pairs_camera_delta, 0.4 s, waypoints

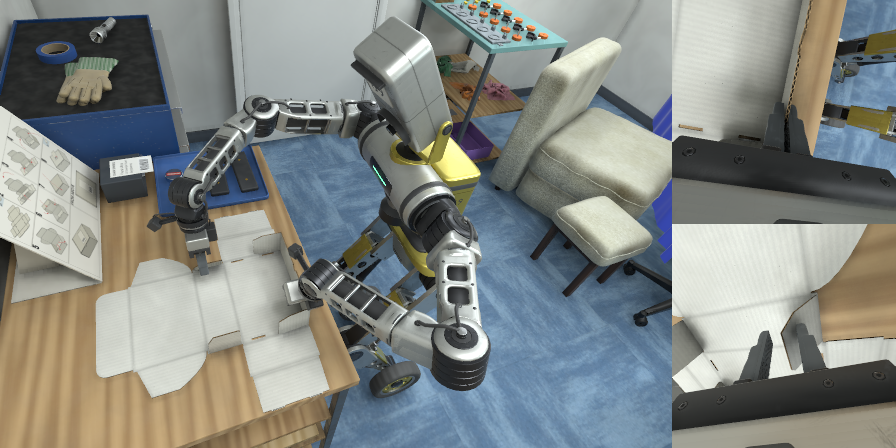R -327 101 1007, -3 80 59, -36 -56 74, 30. L -80 171 987, -25 31 92, 93 -19 32, 3. Base. Camera 902, 10 -67 -73

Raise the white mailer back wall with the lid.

R: position x=-20 y=-18 z=+30 rotation rx=+12.0 ry=+0.2 rz=+0.7 | L: position x=+1 y=+3 z=+2 rotation rx=+0.1 ry=+0.6 rz=-0.1 grip=-3 | base forward=+0 left=+0 turn_left=+0.0
